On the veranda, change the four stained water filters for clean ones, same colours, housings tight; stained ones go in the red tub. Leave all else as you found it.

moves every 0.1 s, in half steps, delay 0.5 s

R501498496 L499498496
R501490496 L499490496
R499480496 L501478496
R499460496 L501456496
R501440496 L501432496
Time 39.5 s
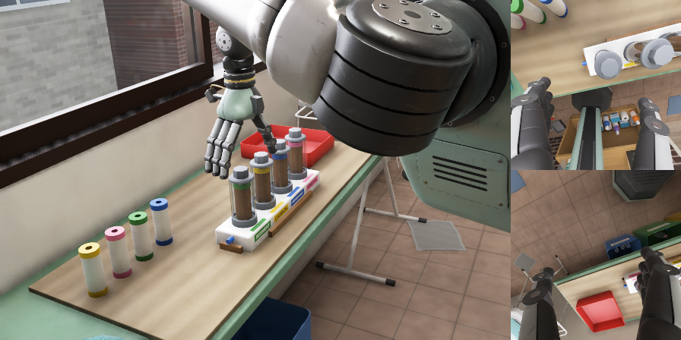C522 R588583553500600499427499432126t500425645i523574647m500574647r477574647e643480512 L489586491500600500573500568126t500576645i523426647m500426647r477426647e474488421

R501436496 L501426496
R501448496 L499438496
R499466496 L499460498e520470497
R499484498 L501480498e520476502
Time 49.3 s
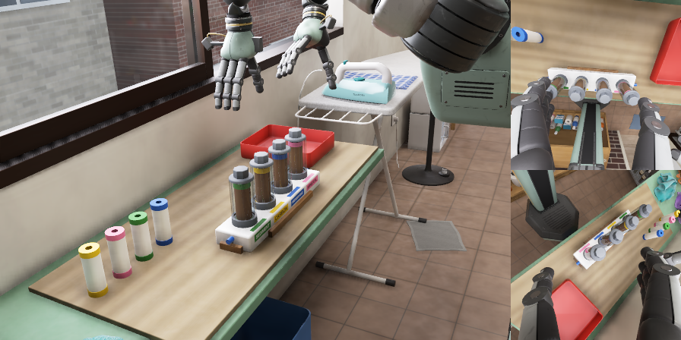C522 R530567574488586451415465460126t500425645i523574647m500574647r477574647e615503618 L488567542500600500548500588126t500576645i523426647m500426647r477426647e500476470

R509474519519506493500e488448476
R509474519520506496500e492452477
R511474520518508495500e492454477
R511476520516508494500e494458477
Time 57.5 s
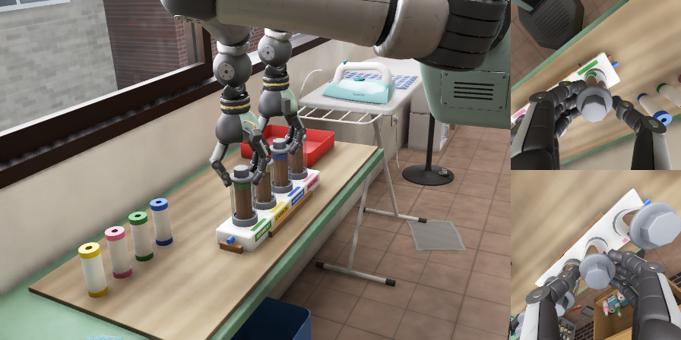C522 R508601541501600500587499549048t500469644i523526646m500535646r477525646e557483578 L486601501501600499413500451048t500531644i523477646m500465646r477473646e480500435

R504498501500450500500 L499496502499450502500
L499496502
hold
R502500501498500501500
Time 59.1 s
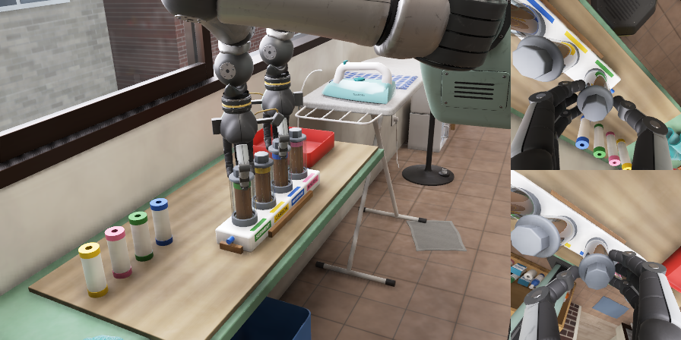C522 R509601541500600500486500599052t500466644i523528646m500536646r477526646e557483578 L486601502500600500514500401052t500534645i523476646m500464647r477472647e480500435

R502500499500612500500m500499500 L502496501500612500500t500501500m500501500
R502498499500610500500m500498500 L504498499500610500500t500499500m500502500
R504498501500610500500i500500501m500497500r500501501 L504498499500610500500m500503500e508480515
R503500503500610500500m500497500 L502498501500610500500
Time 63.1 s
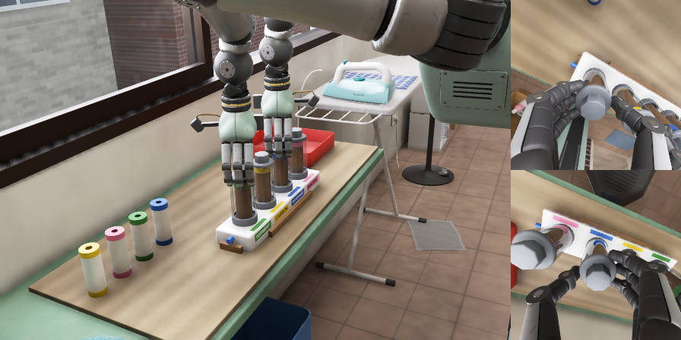C522 R509602542500600500503499400048t500470644i523527646m500535647r477526645e558494586 L486601503500600500496500600048t500530644i523474645m500464647r477472646e481495437

R503498497502392501500e494482479 L504496499502392501500
R505496497501392502500e497492491 L506496500502392501500
R504498499499394502500e498502499 L506498502500394500500e501496504
R504498499499394502500e499502498 L504498501500394500500e502492507
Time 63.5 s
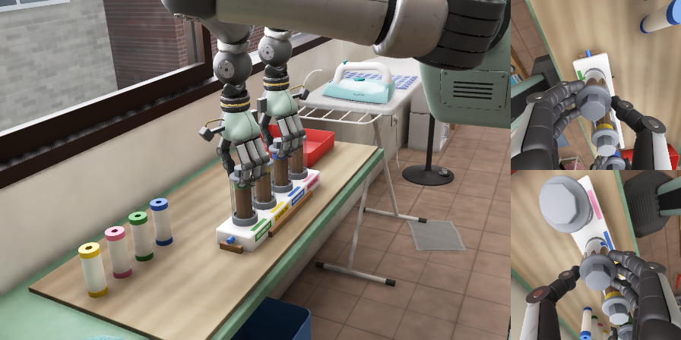C522 R508602542500600499575499433048t500470644i523527646m500535647r477526645e557488582 L485601502500600500425500566048t500530644i523474645m500464647r477472646e480499435

R504496499499394502500e498502499 L506496502500394500500
R504496499501392502500e498502499 L506496502500394500500e501498504
R504498499501392502500e499502502 L503496503500392500500e502494507
R504496501499394502500e501500502 L503496503499392502500
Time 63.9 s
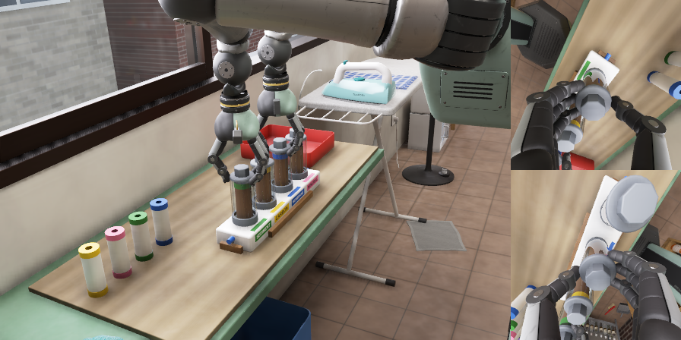C522 R508601541501600500600499508048t500470644i523527646m500535647r477526645e557484579 L485601501500600500400500491048t500530644i523475645m500464647r477473646e480501434

R504496501498396501500e501500502 L503496503501396502500e499504502
R504498501499414502500e502504507 L503498503502416501500e501492502
R502498501499436502500 L501498502500436500500
R502498501498462501500 L501496502500460500500
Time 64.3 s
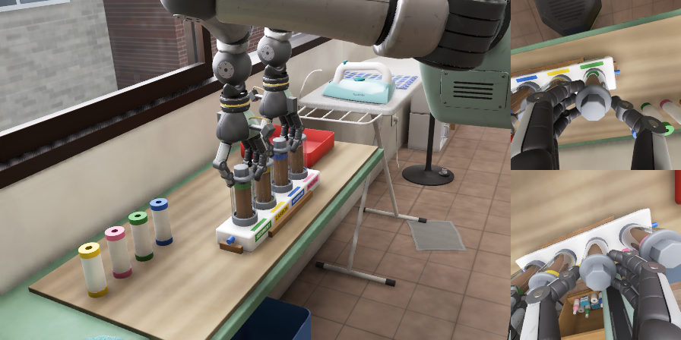C522 R508601541501600501563499578048t500470644i523527646m500535647r477526645e556484578 L486600501501600499437500423048t500530644i523475645m500465647r477473646e480499434

R502498501498482499500 L501498502500482500500
hold
hold
R501498502498498501500t500527491i500487497m500479496r500490498 L501498502499498502500t500474491i500511498m500521496r500513497
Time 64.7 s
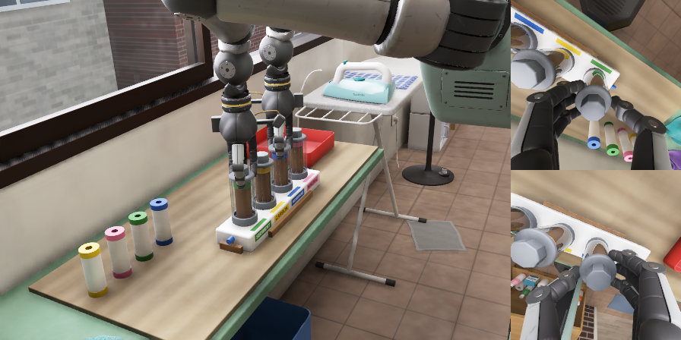C522 R509601541500600501499499600048t500470644i523527646m500535647r477526645e556484578 L486600501500600500501500400048t500530644i523475645m500465647r477473646e480499434

Rt500509498i500496499m500493499r500496499 L501498504t500491498i500504499m500507499r500504499
Rt500499500i500501500m500501500r500501500 L501498504500500500500t500501500i500499500m500500501r500499500
R499498502500506500500 L501498502500506500500m500499500
R499498502500522500500i500501500m500501500r500501500 L499498502500522500500t500499500i500499500m500499500r500499500
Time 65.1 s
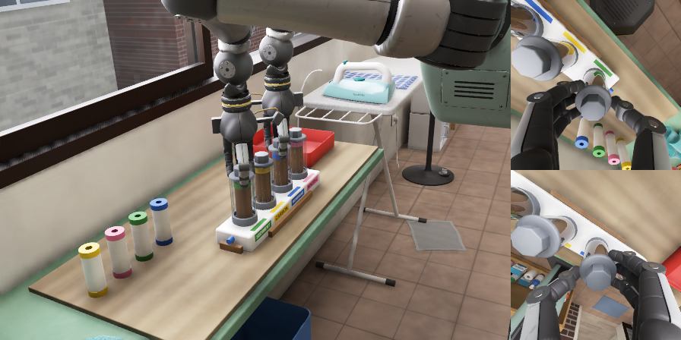C522 R509601541501600501486499599048t500470644i523527646m500535647r477526645e556483578 L486600501501600500514500401048t500530644i523475645m500465647r477473646e480500434

R501498502500540500500t500501500i500501500m500501500r500501500 L500498500500542500500t500499500i500499500m500499500r500499500
R501498502500568500500t500499500i500503500m500503500r500503500 L502498501500568500500t500501500i500497500m500497500r500497500e504484507
R501498502498592499500t500494500i500509500m500506500r500510500 L501498502500592500500t500506500i500490500m500494500r500492500
R503500503498600499500t500492500i500509501r500510501 L501498502500600500500t500508500i500489500m500494499r500490500
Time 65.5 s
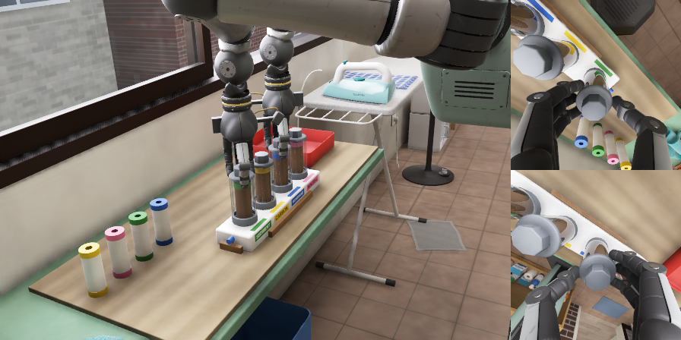C522 R509601541500600500485500599052t500467645i523528646m500537647r477527646e557483578 L486600501500600500515500401051t500533644i523474646m500464647r477472646e480500435

R504500501500602500500t500492500m500503500r500508501 L503498503500602500500t500508501i500491501m500497500r500493501e505480510
R502498499500600500500t500496500m500500499 L502498499500600500500t500504501
R502498499500600500500t500499500i500502500m500498500r500502500 L502498499500600500500m500501500
R504498501500602500500m500498500e499524510 L502498499502602501500t500499500m500502500e507480511
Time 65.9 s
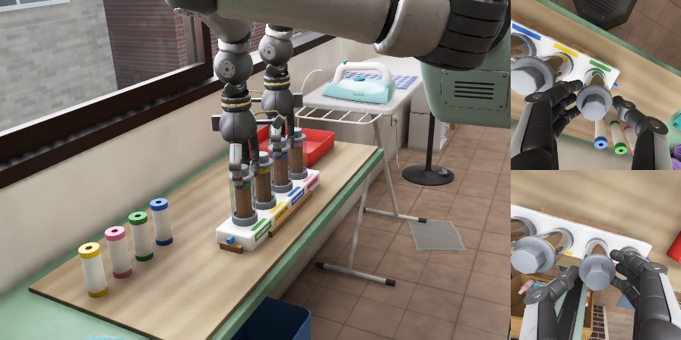C522 R509601541500600500524500597055t500466645i523530646m500538647r477529646e557485580 L486600501500600500476500403055t500534644i523471646m500462647r477470646e481498435

R504500501500602500500m500498500 L502498501500602500500t500499500m500503500
R502500501500602500500m500498500 L502498501500600500500
R502498501500604500500 L504500501500602500500
R502498501500602500500e498524506 L504498501500602500500
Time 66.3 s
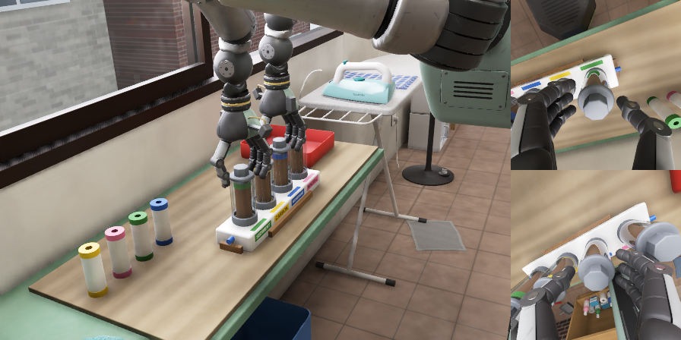C522 R509601541500600500584500554065t500459645i523538647m500542646r477538647e557491584 L486600502500600499416500446066t500542645i523461647m500458647r477461647e482494437

R504498499498602499500 L502498501500604500500e501498504
R504498499498600499500e499508502 L502498499500600500500
R502500501500602500500e497498497 L502498499502602501500e501502502
R502498499500600500500 L502498501502600501500e498506499
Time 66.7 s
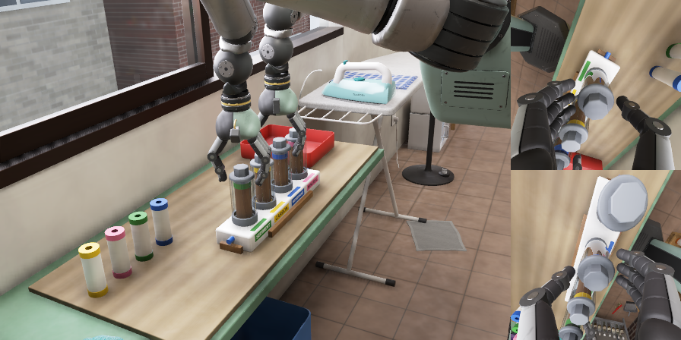C522 R509601542500600500598500481063t500459645i523539647m500540646r477539647e558496587 L486600502500600500402500518063t500541645i523461647m500460647r477461647e483490438

R504498499500600500500e499498498 L502498499500600500500
R502498499498602499500 L502498501499602502500e499504504
R502498499498602499500e498506499 L504498501499602502500
R504500501500600500500e497496495 L502500499500600500500e501500504
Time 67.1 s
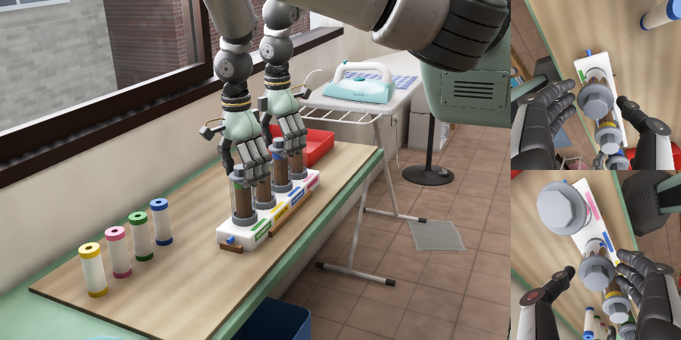C522 R509601542500600500557500418063t500459645i523539647m500539646r477539647e558500589 L486600502500600500443500582063t500541645i523461647m500460647r477461647e484488440

R502498499500596500500 L502498501500596500500e496510499
R502498499500582500500 L502498499500582500500
R502498501500562500500e498506499 L502498499500562500500
R504500501500536500500 L502498499500536500500
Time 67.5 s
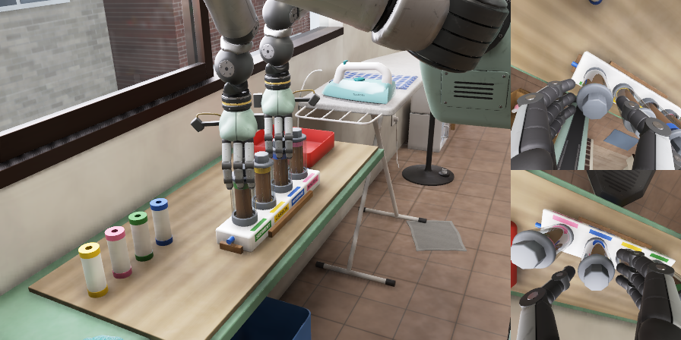C522 R509601541500600500485500401063t500459645i523539647m500539646r477539647e558500589 L486600502500600500515500599063t500541645i523461647m500460647r477461647e484488439

L502498501
R502498499
hold
hold
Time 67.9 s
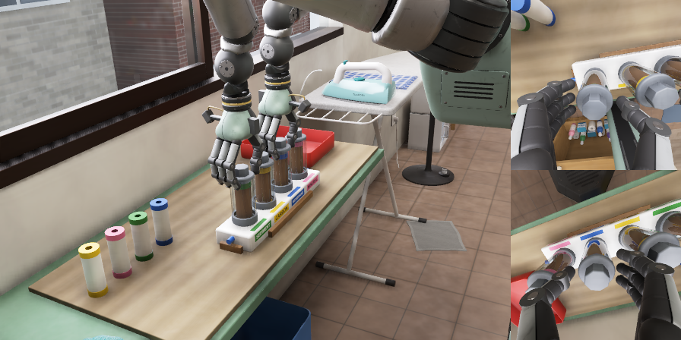C522 R509601541500600500428500431063t500459645i523539647m500539646r477539647e558501589 L486600502500600500572500570063t500541645i523461647m500460647r477461647e484488439

hold
R504500499500496500500t500504500i500496500m500497500r500497500 L504498499500496500500t500497500i500504500m500504500r500504500
R504500501500492500500t500507500i500493500m500493500r500493500 L504498499500492500500t500493500i500507500m500507500r500507500
R504498501500492500500t500510500i500490500m500490500r500490500 L504498501500492500500t500490500i500510500m500510500r500510500
R502498501500492500500t500511500i500489500m500497500r500489500e501490498 L502498501500490500500t500488500i500511500m500502500r500511500
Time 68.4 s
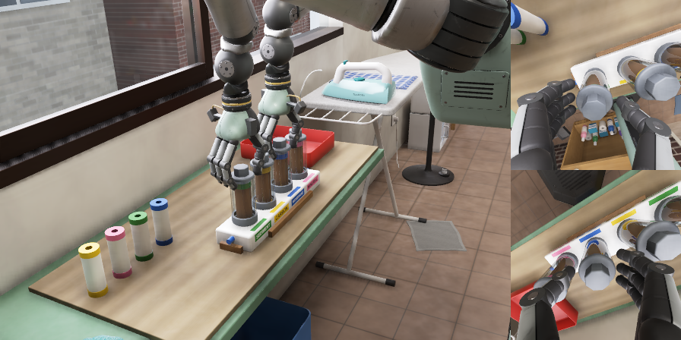C522 R509601541500600500421500438063t500459645i523539647m500539646r477539647e558501589 L486600502500600500579500562063t500541645i523461647m500460647r477461647e484487440

R504498501500474500500t500503500i500499500r500500499 L502498501500474500500t500497499i500500499m500502499r500501499
R504498501500450500500t500512497i500496499m500492499r500497499 L504498501500452500500t500488496i500504498m500509498r500504498
R502498499500424500500t500525491i500490496m500483496r500491497 L502498499500424500500t500475491i500509497m500518496r500510497
R501498498500402500500t500532487i500484495m500477495r500485496 L502498499500402500500t500468487i500515496m500522495r500516496
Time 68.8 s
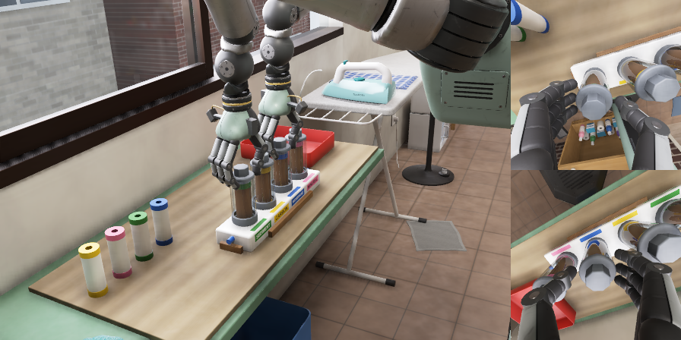C522 R509601542500600500424500435056t500463645i523535647m500536647r477535647e558501589 L486600502500600500576500565056t500537645i523465647m500464647r477466647e484487440

R501496498500390500500e496476486 L501496498500392500500m500523495
R501496496499390502500t500534486i500482495m500472493r500484496 L501496498500390500500t500466486i500517496m500528493r500518495
R501496496501390502500e495470482 L503496497499390502500e495518496
R501496496502392501500 L503496497501392502500i500516496
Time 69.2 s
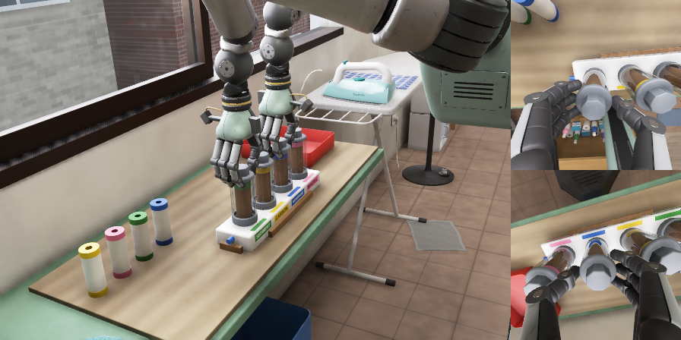C522 R509601542500600500443500418050t500469644i523529647m500536647r477529646e558498588 L486600503500600500556500583049t500531644i523472645m500464647r477471646e484489439

R501496496502390501500 L502496499502390501500
R501496496500388500500e494474477 L502496499502388501500e495520494
R501496496500390500500 L502496499500390500500
R503496497501390502500 L502496499500390500500
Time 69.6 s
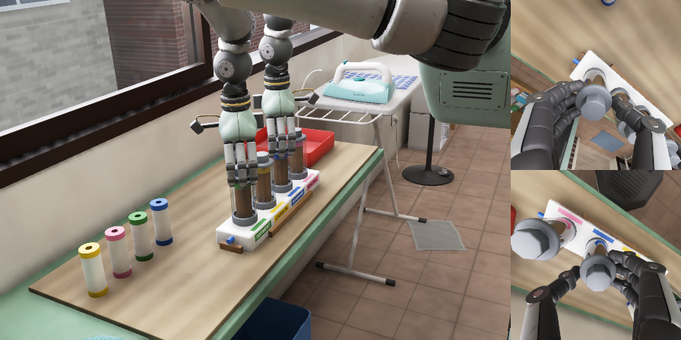C522 R509601542500600499521499402048t500470644i523526646m500535646r477526645e558494586 L486600503500600500479500598047t500530644i523474645m500465647r477474646e482494437

R503496497501392502500 L504496499502392501500e500498500
R505496497502390501500e497492491 L505496497502390501500
R505496497499392502500e498506501 L504496499499392502500e500504500
R504496499499390502500e500502500 L504496499499390502500e503494505
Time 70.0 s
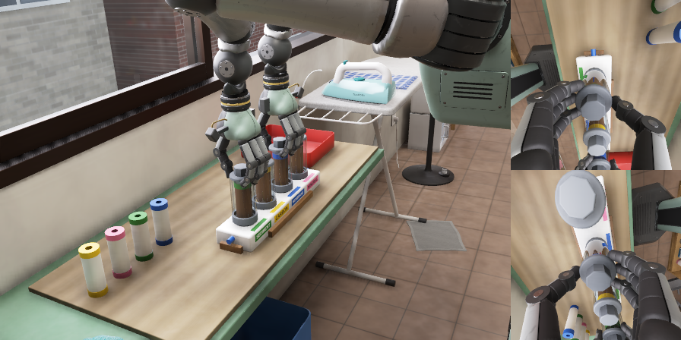C522 R508601542501600500586499449047t500470644i523526646m500535646r477526645e557488582 L486600502500600500414500551047t500530644i523474646m500465647r477474646e481498436

R504496499499390502500e498500499 L504496499499390502500e503494503
R504496499499388502500e499500498 L506494500500388500500
R504496499499390502500i500484496e499502502 L506496500500390500500e499502502
R504496499501392502500e499500502 L504496499499392502500e502492507
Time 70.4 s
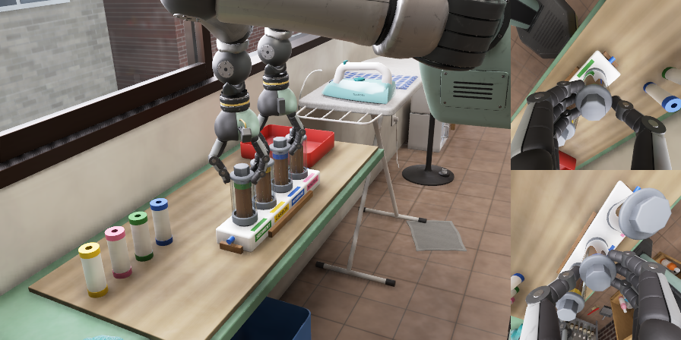C522 R508601541501600500596499528047t500470644i523526646m500535646r477526645e557483578 L486600501501600500404501471047t500530644i523475646m500465647r477474646e480499434

R504496501499414502500 L504494499499414502500
R504494501499436502500e502500501 L504494499500436500500
R502492501499466502500 L502496499500466500500
R502494501e502512513 L502496499
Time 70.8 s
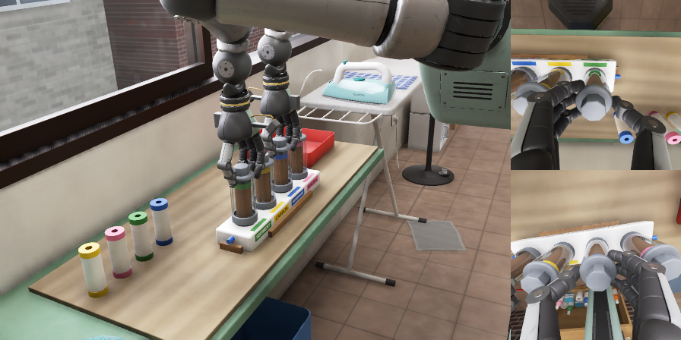C522 R508601541501600500544499590048t500470644i523526646m500535646r477526645e557483578 L486600501501600500456501410047t500530644i523475646m500465647r477474646e480500434

L502494501
hold
hold
hold
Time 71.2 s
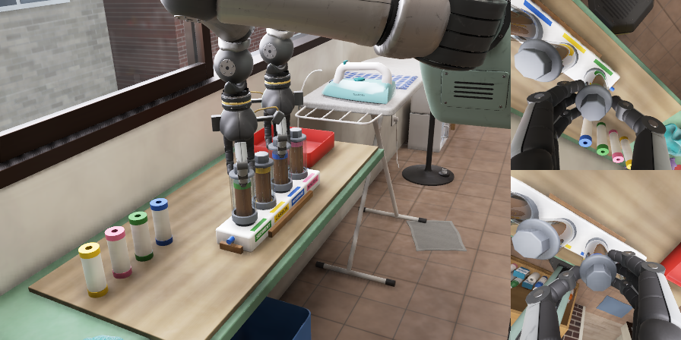C522 R509600541500600501487499599047t500470644i523526646m500535646r477526645e557482578 L486599501500600500513500401047t500530644i523475646m500465647r477474646e480500433

R502484499 L502484499
R502466499 L502468499e509466505
R504440499 L504440499e516442503
R504416499 L504416499e520436497
R504402499 L504404501e525426493
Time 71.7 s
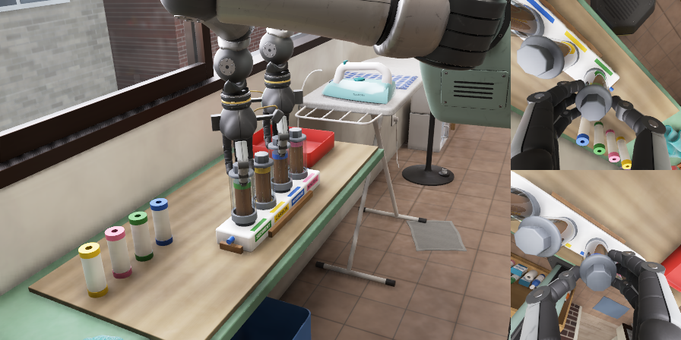C522 R509600541500600500486500599047t500470644i523526646m500535646r477526645e557483579 L486599501500600500514500401047t500530644i523475646m500465647r477474646e480500433

R499404502500502500500 L499404502498502499500e528430498
R480414513498516499500 L478414512498516499500e526444510
R455432526499534498500 L453432526498532499500e524454526
R425464542501546498500 L425464542500544500500e516474551
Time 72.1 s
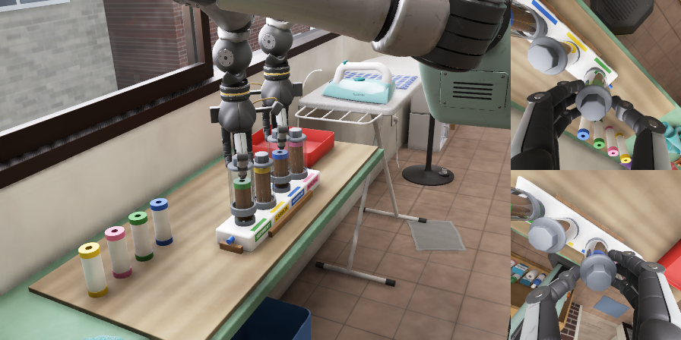C522 R509593541500600500486500599047t500470644i523526646m500535646r477526645e560479579 L486592501500600500514500401047t500530644i523475646m500465647r477474646e482493433

R405500551501550498500 L407498552500550500500e508498569
R415542548500542500500 L413540545500544500500e497524572
R435574535500532500500 L435572535500534500500e489544564
R467600519502520501500 L467598519501518502500e480560544
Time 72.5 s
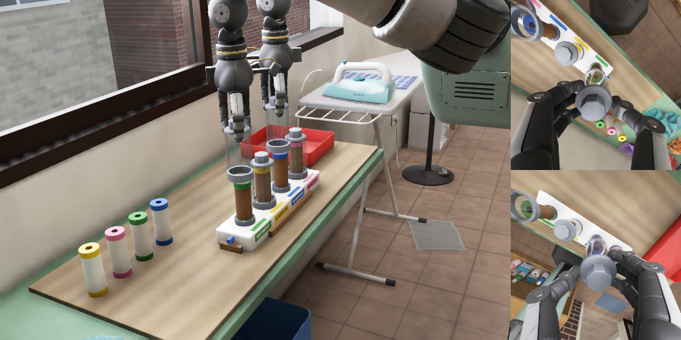C522 R507573542499600500491500600047t500470644i523526646m500535646r477526645e567469579 L484573502500600500509500400047t500530644i523475646m500465647r477474646e487478432

R494610505501506502500 L493610504501506502500e478566525
R505612497 L505614497e475580515
R505606497e475580507 L507608498e478586512
R504586501e481574507 L504586499
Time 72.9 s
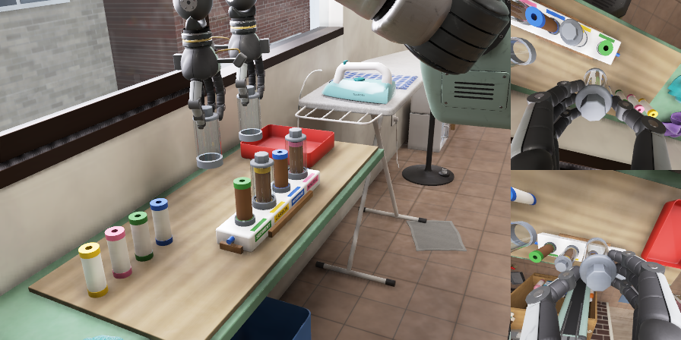C522 R489573552501600500524500597047t500470644i523526646m500535646r477526645e558474573 L467572512501600500476500403047t500530644i523475646m500465647r477474646e490477444

R504562501e487556502 L502560499
R502536501 L502534499
R505522497 L505522497
hold
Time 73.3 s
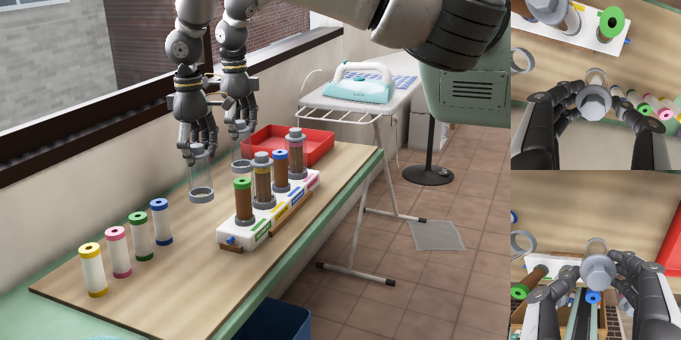C522 R484596554501600500532500595047t500470644i523526646m500535646r477526645e550490573 L462595515501600499468500405047t500530644i523475646m500465647r477474646e485491451

R504500499 Li500516495r500516496
L502498501
hold
hold
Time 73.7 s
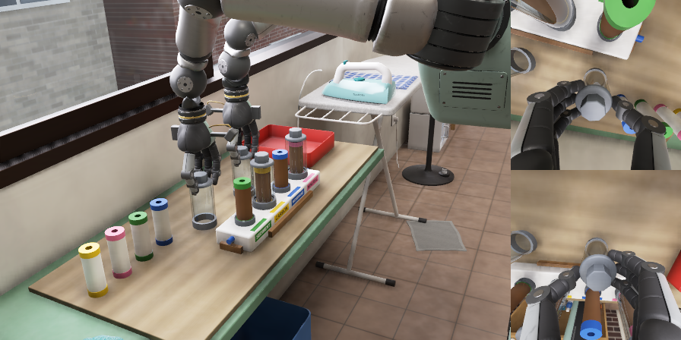C522 R484611554500600500532500595047t500470644i523526646m500535646r477526645e548501574 L462610514501600500468500405047t500530644i523475646m500465647r477474646e483501452

hold
R502500501500502500500t500518495i500492498m500486498r500492498 L502500499t500482495i500508498m500514498r500508498
Rt500499500i500499500m500499500r500499500 L502500499500502500500t500501500i500501500m500501500r500501500
R502500499500504500500i500501500m500501500r500501500 L502498499500504500500i500499500m500499500r500499500
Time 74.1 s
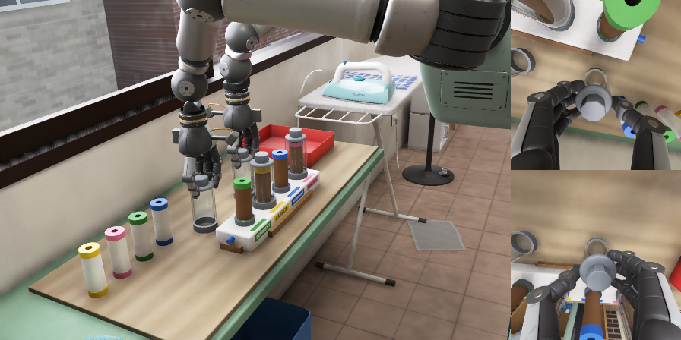C522 R484612554500600500532500595047t500470644i523526646m500535646r477526645e548502574 L462611514500600500468500405047t500530644i523475646m500465647r477474646e483502453

hold
R504500501500502500500t500501500i500501500m500501500r500501500 L502500501500502500500t500499500i500499500m500499500r500499500
R504500501500502500500t500500499i500501500m500501500r500501500 L502498501500504500500t500500499i500499500m500499500r500499500
R502498501500504500500t500496500i500506500m500505500r500506500 Lt500504500i500494500m500495500r500494500
R502494499t500491500i500514500m500508500r500513500 L504492499499502502500t500509500i500486500m500491500r500487500
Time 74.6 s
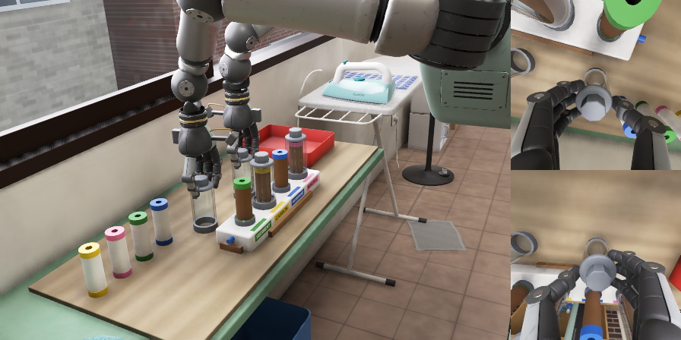C522 R484612554500600500533500594049t500469644i523527646m500536647r477526646e548502574 L462611514500600500467500405049t500532644i523474646m500465647r477474646e483502452

R502480499t500491501r500513501 L504480499t500509501i500486501m500493500r500487500
R502466499t500494501i500507500m500503500r500508501 L502466499t500506501i500492501m500497500r500492501
R502452499m500499500 L502452499m500501499r500498500
R504440499500506500500m500498500 L501446498500506500500m500502500
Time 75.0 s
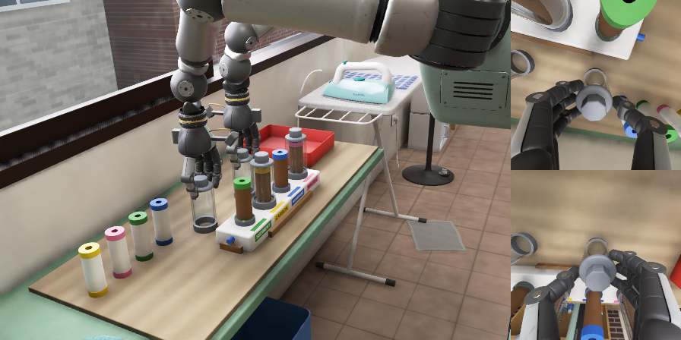C522 R484612554500600500535499594053t500467644i523528646m500537647r477528646e548502574 L462612514501600500465500406052t500533644i523473646m500463647r477472646e483502453

R509420497500530500500m500497500 L486452492500538500500m500503500
R518406489500560500500m500497500r500499500 L472464481500572500500m500503500e504482495
R537424480500586500500 L459478475500592500500
R553454470498600499500 L452492471500600500500
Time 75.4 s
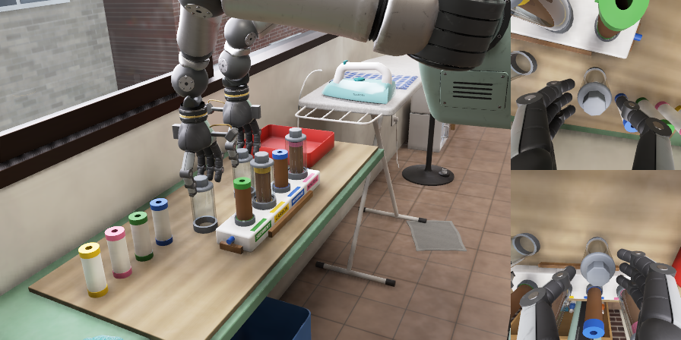C522 R484609554500600500536500593067t500459645i523540646m500544647r477540646e548500574 L462608514500600500464500407067t500541645i523460647m500456647r477460646e483499452

R563480465498606499500 L450498471500602500500
R565496463499606498500 L452502471499600502500e499504504
R563514465501606498500 L456514474499600502500e491528502
R558530465501606498500e503532518 L461530476500600500500e485550500
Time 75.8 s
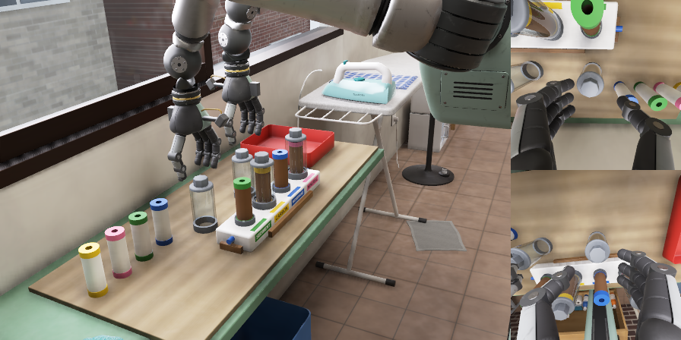C522 R486593553500600500557500582066t500458645i523540646m500542647r477540647e552492577 L458598513500600500440500420066t500542645i523460647m500459647r477460646e484493449

R541546475498586499500e498524508 L474540482500582500500e488556505
R524556484498564499500e493514496 L484544489499562502500e490552505
R512540495500534500500e490502491 L495530496499536502500e496538505
R507518498500514500500e494496492 L502512499e496524505
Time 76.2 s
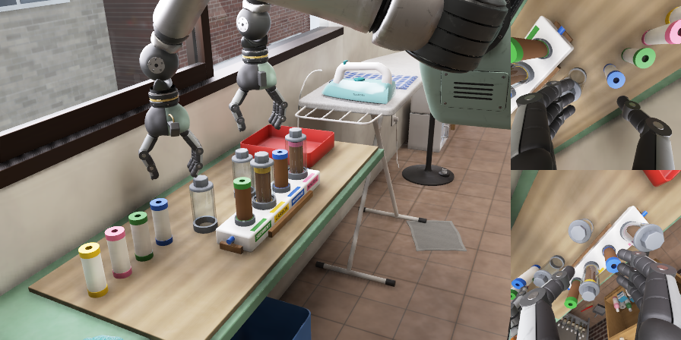C522 R498587546500600500598500520065t500458645i523540646m500541647r477540647e558493585 L448597507500600500402500482065t500542645i523460647m500460646r477460646e485491448

Re497496495 L504502499
L504500499500500500500
hold
hold
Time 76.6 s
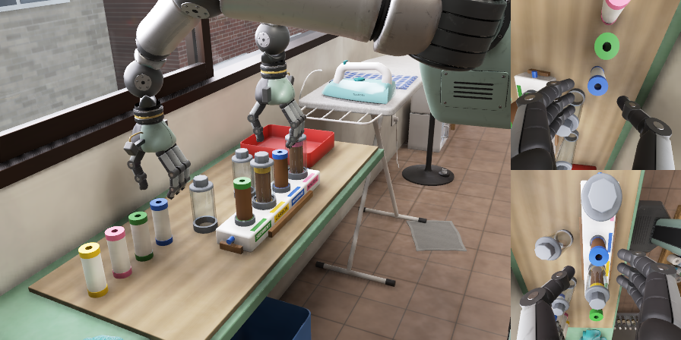C522 R507596540500600500590500457065t500458645i523540646m500541647r477540647e558498587 L441606503500600500409500542065t500542645i523460647m500460646r477460646e482501448

R500516500t500501500i500498500m500499500r500499500 L500514500t500499500i500501500m500501500r500501500
R501532498t500505500i500495500m500495500r500495500 L498532501t500495500i500505500m500505500r500505500e498538514
R501536498t500508500i500492500m500492500r500492500 L498538501t500492500i500508500m500508500r500508500e498544514
R500530500t500511500i500490500m500489500r500489500 L499532502t500489500i500511500m500511500r500511500
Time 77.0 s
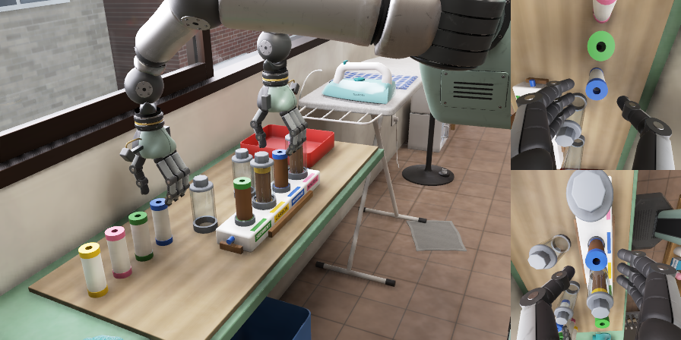C522 R508599540500600500588500452065t500458645i523540646m500541647r477540647e557497586 L441608503500600500412500548065t500542645i523460647m500460646r477460646e481504447

R502520499t500512500i500489500m500488500r500488500 L502520501t500488500i500511500m500512500r500512500
R504510499t500512500i500489500m500488500r500488500 L504508499t500488500i500512500m500512500r500512500
Rt500512500i500489500m500488500r500488500 L504502499t500488500i500512500m500512500r500512500
Rt500503500i500500501m500499500r500500499 Lt500496499i500502500m500502500r500501500
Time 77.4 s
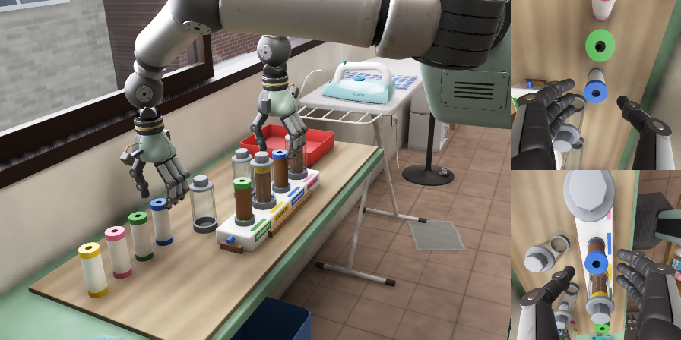C522 R508602540500600500588500452063t500459645i523539646m500539647r477539647e557499586 L440611503500600500412500548062t500541645i523461647m500461646r477461646e481507448

Rt500506497i500499499m500497498r500499498 Lt500486495i500506498m500506498r500505498
Rt500517492i500494497m500491496r500494497 Lt500474488i500512495m500513495r500511496
Rt500527487i500487495m500484494r500487496 Lt500467483i500518493m500520493r500517494
Rt500525488i500488496m500483494r500488496 Lt500473486i500516494r500511496
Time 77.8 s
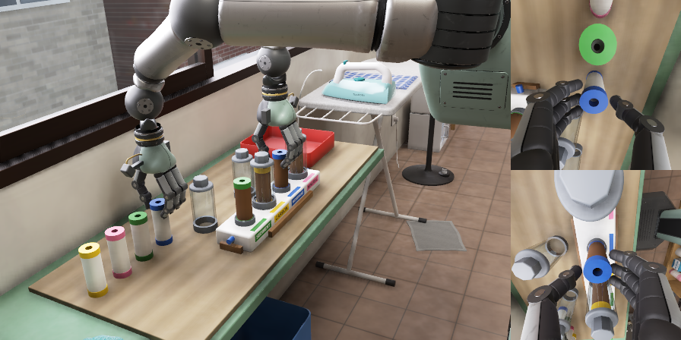C522 R507607540500600500588500452038t500471645i523527646m500526647r477526647e556502586 L440617503500600500412500548037t500529645i523473647m500474647r477474646e481511449

Rt500523490i500485496m500479494r500490498 Lt500479491r500505499
Rt500518493i500486497m500480495r500497500 Lt500482493i500517495m500520494r500499501
Ri500486496 L504496501
Rm500480494
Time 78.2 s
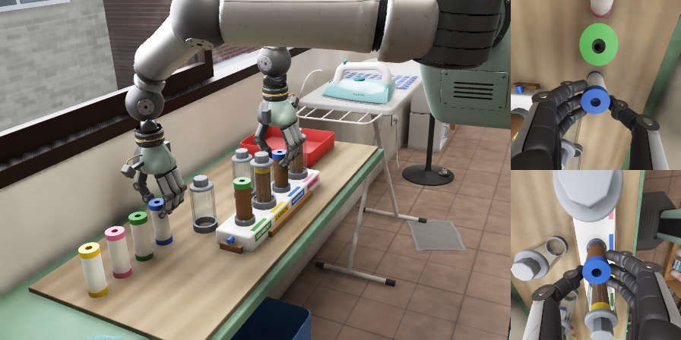C522 R507607540500600500588500452029t500478644i523522646m500525646r477520645e556502586 L440617503500600500412500548027t500521644i523479646m500476647r477483645e481511449

hold
hold
R502486501 L502482499
R502470501 L502466499
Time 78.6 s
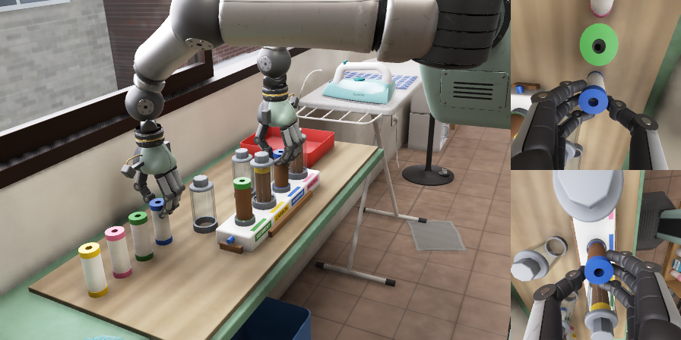C522 R507607540500600500588500452026t500481643i523522646m500525647r477508642e556502586 L440617503500600500412501548026t500519643i523478646m500475647r477493642e481511449

R502454499t500522491i500484495m500478493r500498500 L502446499
R504434499t500525488i500482494m500477492r500496499 L504428499
R502406499t500528486i500480493m500475491r500495498e514446496 L504400499t500478490m500520493r500501500
R504390501t500529485m500474491r500495498e520418487 L505382497t500475488i500518493m500522492r500502499
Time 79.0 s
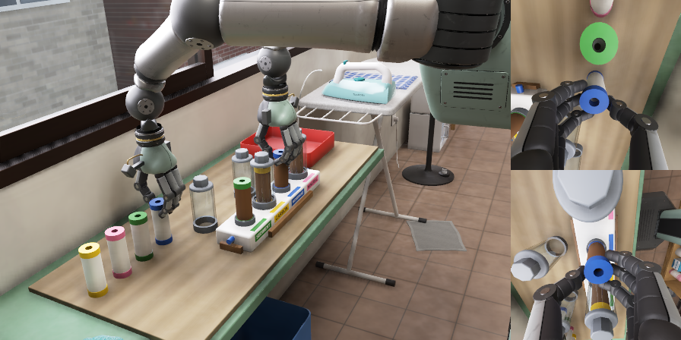C522 R507607540500600500588500452027t500481643i523522646m500525647r477508642e556502586 L440617503500600500412500548026t500520644i523479646m500476647r477492642e481511449

R505382512t500529485i500478492m500473490e531412488 L506370500t500472486i500520492m500524491r500504498
R507386531e542418494 L513376504t500471485i500521492m500525491r500504498
R508414569e553434510 L539392522t500470485i500522492m500526491r500504499e527430514
R510450605e554464529 L569416542m500526490e532430520
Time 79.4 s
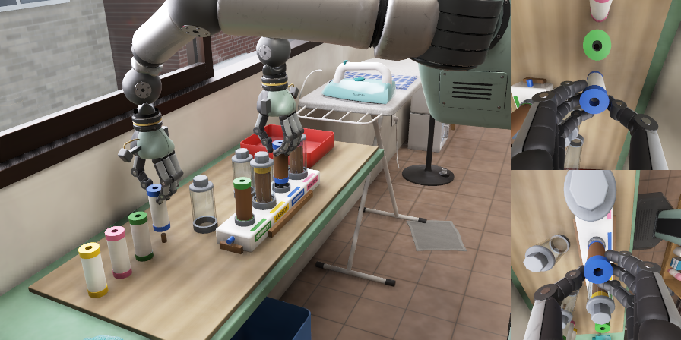C522 R507599540500600500588500452026t500481643i523522646m500525647r477507642e557497587 L440606503500600500412500548026t500520644i523479646m500476647r477492642e481505447

R511478624e549492540 L594450557e528448525
R511494631e544504540 L610480566e519474529
R512500629e538508534 L614498565e513492533
R512500629e533508529 L612498565500500500500e518488543
